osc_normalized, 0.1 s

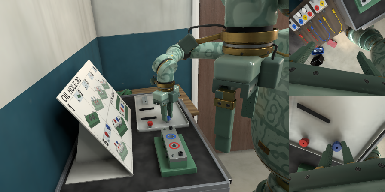R 461 -165 991, 0 0 -100, -76 -65 0, 23. L 418 272 1204, 1 0 -100, -71 -70 0, 110. Base. Camera 577 545 1388, -4 -92 -39, -99 8 -9

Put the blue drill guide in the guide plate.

[-0.002, 0.004, 0.021, 0.011, -0.006, 0.000, 0.77, 0.000, 0.000, 0.000, 0.000, 0.000, 0.000, -1.00, 0.000, 0.000, 0.000]
